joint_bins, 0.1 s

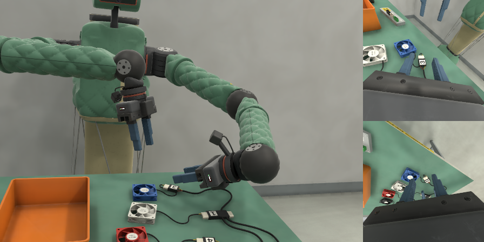R joints 97 22 -90 91 -90 76 -159, 842 97 109, 18 23 -96, -76 65 1, 42. L joints 82 29 -79 50 142 -109 80, 928 198 58, -59 -68 -44, -76 65 1, 46. Torso joints 531. Camera 1680 14 442, -93 20 -30, 18 98 10

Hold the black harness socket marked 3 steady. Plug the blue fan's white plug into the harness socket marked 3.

128 128 128 128 128 128 128 98 130 126 129 122 128 123 127 139 128
